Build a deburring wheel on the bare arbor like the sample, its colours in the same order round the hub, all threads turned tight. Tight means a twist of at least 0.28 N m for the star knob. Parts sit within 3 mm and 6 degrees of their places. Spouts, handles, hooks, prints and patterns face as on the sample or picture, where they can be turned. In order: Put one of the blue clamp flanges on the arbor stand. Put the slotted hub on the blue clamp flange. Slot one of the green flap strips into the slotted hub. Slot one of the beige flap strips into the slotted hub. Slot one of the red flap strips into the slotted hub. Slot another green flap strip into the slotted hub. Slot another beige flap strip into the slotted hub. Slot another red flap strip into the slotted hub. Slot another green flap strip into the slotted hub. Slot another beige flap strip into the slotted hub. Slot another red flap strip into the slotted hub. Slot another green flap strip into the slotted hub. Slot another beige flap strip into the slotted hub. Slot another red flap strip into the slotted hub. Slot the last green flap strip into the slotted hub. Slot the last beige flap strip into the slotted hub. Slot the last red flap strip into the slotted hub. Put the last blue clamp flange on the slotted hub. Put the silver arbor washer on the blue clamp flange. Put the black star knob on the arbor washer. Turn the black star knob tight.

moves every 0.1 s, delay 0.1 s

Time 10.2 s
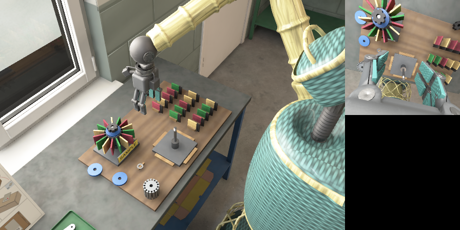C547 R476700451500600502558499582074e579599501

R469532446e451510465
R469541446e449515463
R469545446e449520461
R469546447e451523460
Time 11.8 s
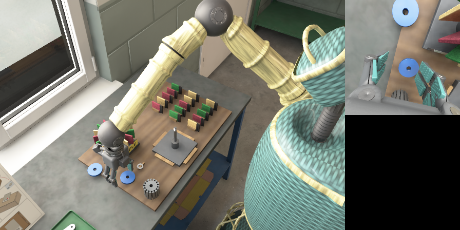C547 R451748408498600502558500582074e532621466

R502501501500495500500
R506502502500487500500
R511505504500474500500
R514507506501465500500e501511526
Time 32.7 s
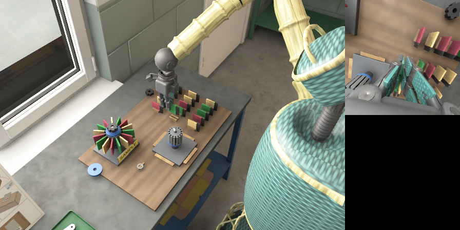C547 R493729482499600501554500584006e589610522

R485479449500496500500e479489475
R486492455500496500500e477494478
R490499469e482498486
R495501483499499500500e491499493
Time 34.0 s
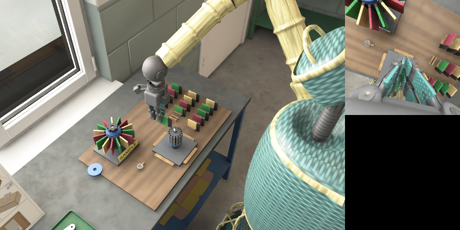C547 R485721456499600501546499589006e578605508

R497505501500500501500
R499505500
R501505500
R500506500
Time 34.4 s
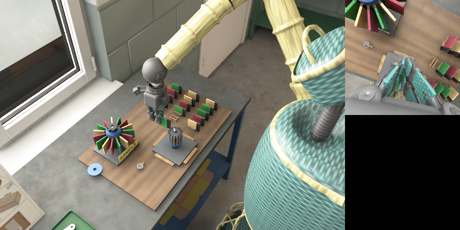C547 R484723457498600501546500589006e577606508

R500506500
R500505500
hold
hold
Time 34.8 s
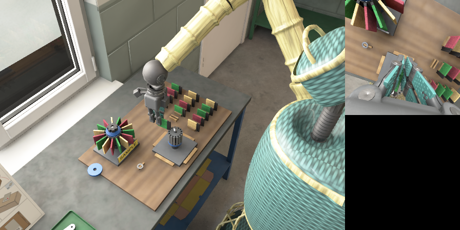C547 R484725457498600501546500589006e576606508

hold
R500505499
R500511499
R500517500e492508503
R500520500e490509503
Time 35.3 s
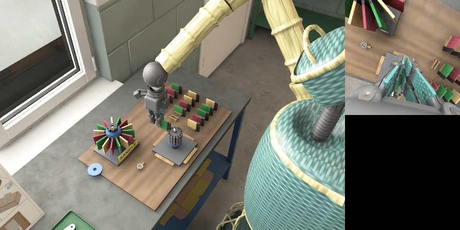C547 R484728457498600501546500589006e574607508

R500519500
R500514499
R500508499
R500503500500500500510
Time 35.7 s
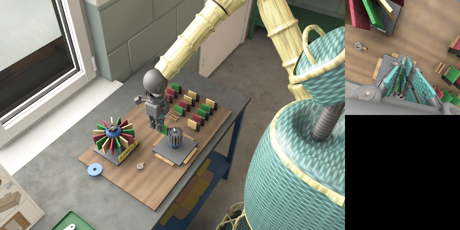C547 R484735457498600501546500589006e570610508

R500501500500500500505
R500500500
hold
hold
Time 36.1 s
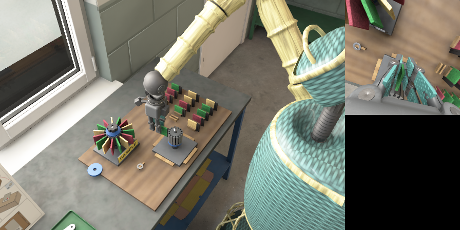C547 R484736457498600501546500589011e570610508

hold
R500493500
R500485500
R502477501
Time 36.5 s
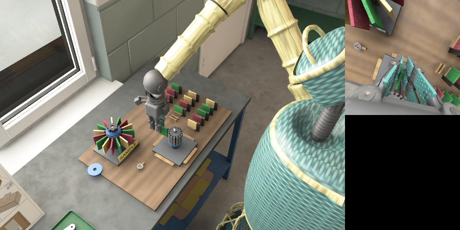C547 R484734457498600501546500589011e570609508

R506475503500500500504e518494506
R519483512499502499500
R532495522499504499500
R544506529500505499500e539496520
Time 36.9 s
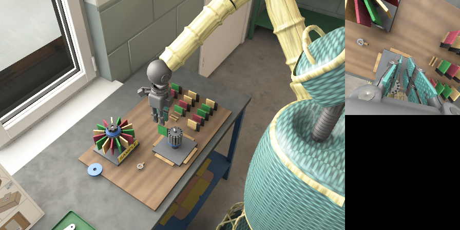C547 R490726461498600500548500588015e578607511

R550516532500505499500e541500523
R549528532500505499500e535504522
R544536529500504499500
R529529519500503499500
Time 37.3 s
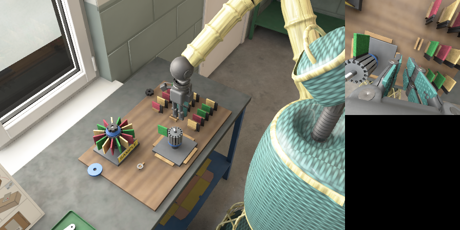C547 R510735474499600500554501584015e595606520

R515518509
R505507502
R501502500
hold
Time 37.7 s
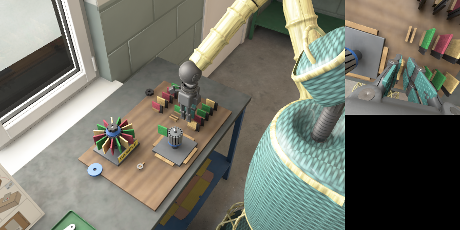C547 R516742478499600500556500583015e598608523

hold
R499503500
R499508500501501500500
R500515500e488503498
R500520500e485506500
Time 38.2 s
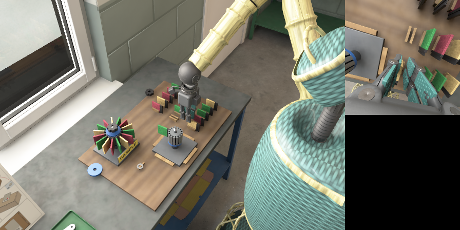C547 R516744478500600500556500583015e597608522

R500518501e487505500
R500511500e492503500
R500504499e497501500
Re499500500
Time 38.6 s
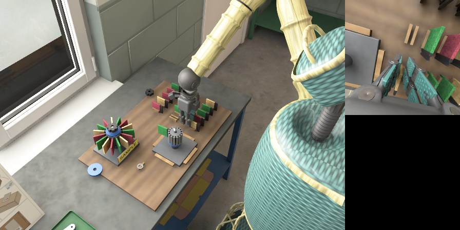C547 R516751479500600501557500582015e592610522

hold
R500500500500500500485
hold
hold
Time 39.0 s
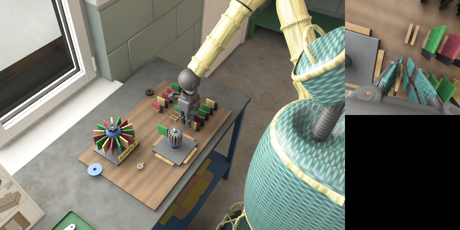C547 R516751479500600501557500582010e591610522

hold
hold
hold
R500494499
R500486499
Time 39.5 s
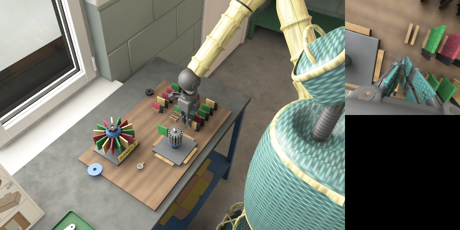C547 R516751479500600501557500582006e591610522

R499472499e520492500
R496460497500499500500e525491500
R488453489500494500500e517491497
R478452480500489500500e504492493
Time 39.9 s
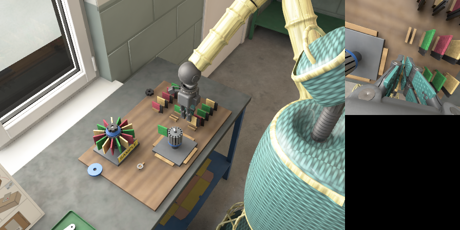C547 R515740478499600501556500583006e599607522

R467453471501485499500e489494489
R460456465500483499500e477497486
R457466461500481500500e467500485
R458479461500480500500e461504486
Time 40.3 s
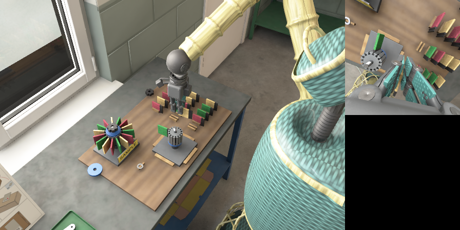C547 R503720467500600502538499592006e595604517

R460491464499481500500e458507486
R465500469499484500500e461509488
R476508479500489501500e471509492
R487513488500494501500
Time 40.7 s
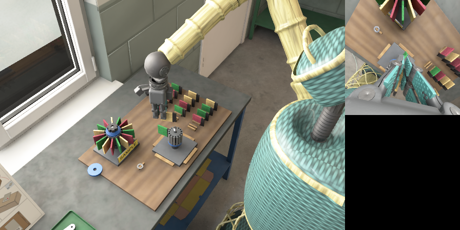C547 R487714451500600501512499599006e579606511

R495512495
R499509499
R500506499
R500505499
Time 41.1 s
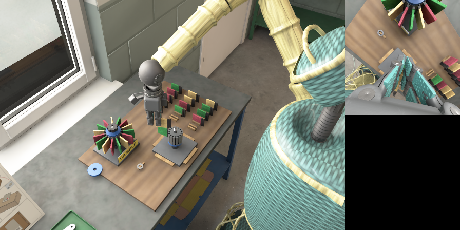C547 R483719448500600501507499600006e573609509

hold
hold
hold
R500500500
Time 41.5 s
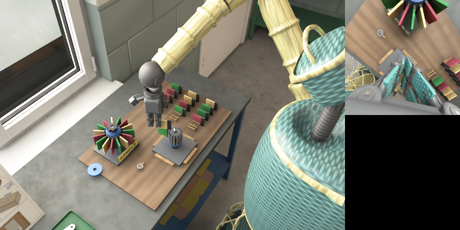C547 R483720448499600501507499600006e572609509

R499502500
R498504500499499501500
R497506500
R497506500
R498505500
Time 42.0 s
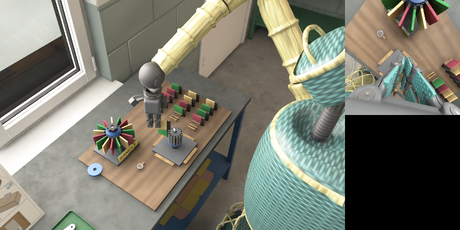C547 R482722448499600500506500600006e572610510

R500505500
R501506500
R500506500
R499505500
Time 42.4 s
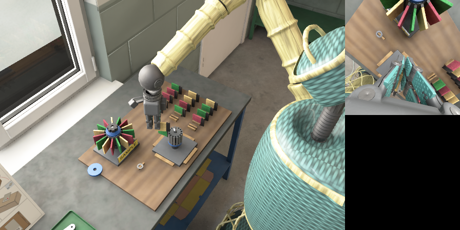C547 R482724448498600500506500600006e570610510

hold
hold
hold
hold
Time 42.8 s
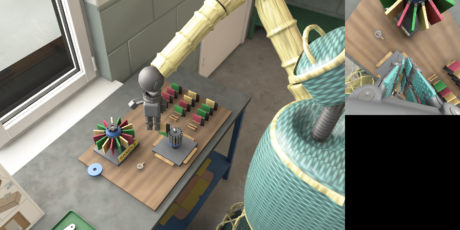C547 R482725448499600500506500600006e570611509

R500505499e498505504
R500511499e495507503
R500517500
R500520500
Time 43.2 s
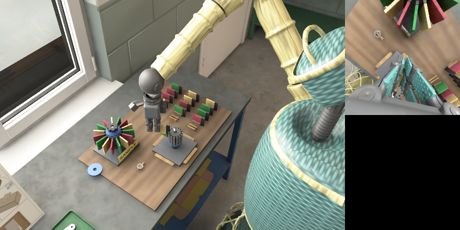C547 R482729448498600500506500600006e569612510

R500519500
R500515500
R501508500
R500503499500500500510
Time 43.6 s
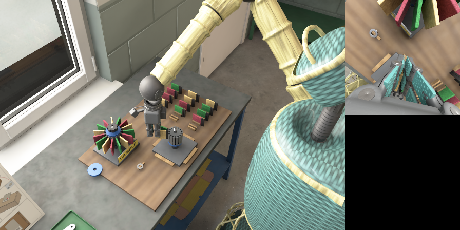C547 R482736448499600500506500600006e565614509

R500500499500499500505
R500500500
R500500500500500500500
hold
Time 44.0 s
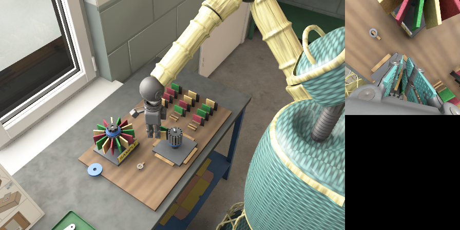C547 R482736448499600500505500600011e565615509

hold
R500494500
R500488500e506498503
R501479500e510495504
R502475502500501500500e514492503
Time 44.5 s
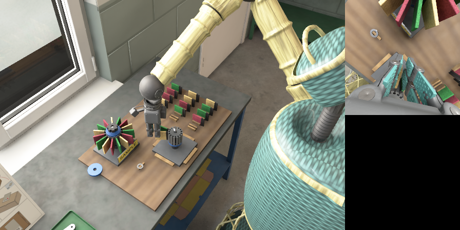C547 R482734448499600500505500600011e566614510

R509481509500504500500e519491505
R518491517500507500504e524493510
R529497527500511500500e532492515
R537500534500514499500e540492517
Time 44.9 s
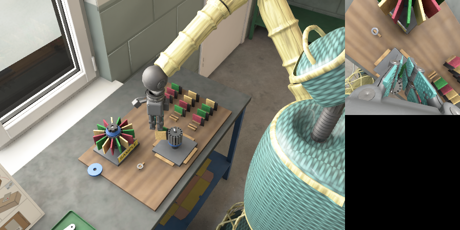C547 R486726452498600500511500599015e574611512

R540502537500515499500e544493518
R541507539500516499500e544495518
R541516539500516499500e540498517
R541525538500516499500e534502515
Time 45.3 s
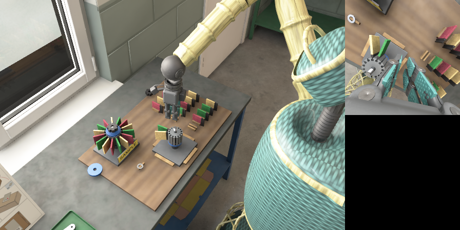C547 R502727468499600500533500595015e592608520

R538530535500515499500e528504514
R534528531500513499500e522504511
R523520521501509499500e513503507
R512511511501505499500e506502503
